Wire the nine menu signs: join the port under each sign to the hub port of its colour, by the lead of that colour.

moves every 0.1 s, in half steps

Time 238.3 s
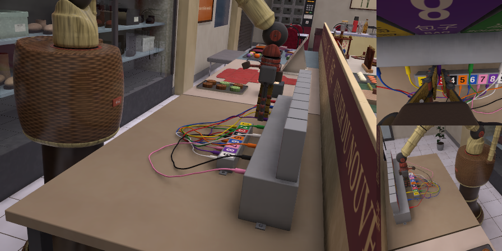C520 R569595552497600501469500405010e493458566

R533488488
R527488490
R515490494
R505492496
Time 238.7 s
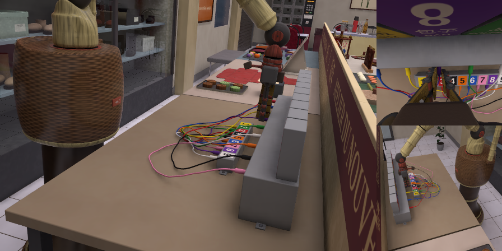C520 R570595552497600501469500405010e494459566

R497494500
R491494501
R490494503
hold
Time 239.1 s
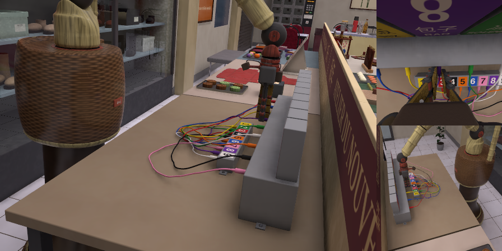C520 R570596552500600500469500405010e492455567

hold
R494494499
hold
hold
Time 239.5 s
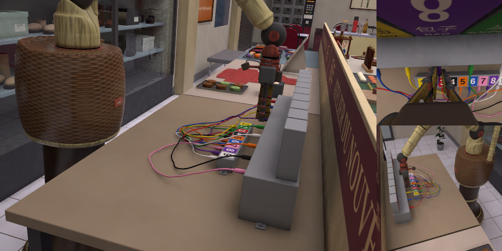C520 R570596552500600500469500405010e492455567

hold
R493494500500500500516
hold
hold
hold
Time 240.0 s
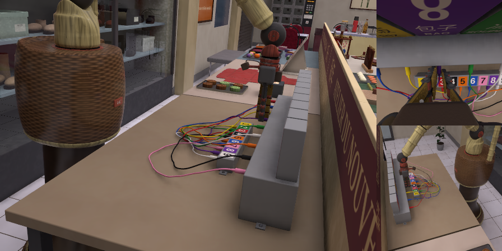C520 R569595552500600500469500405015e491455567

hold
hold
R499496498
R496492501
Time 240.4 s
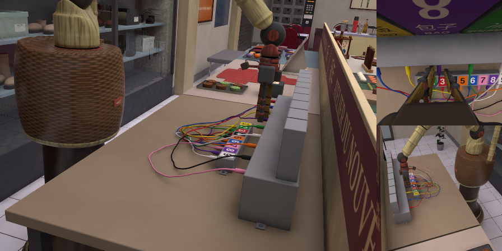C520 R569595552500600500469500405026e492455567

R491480501
R487462502
R480444502500500500510
R462432505
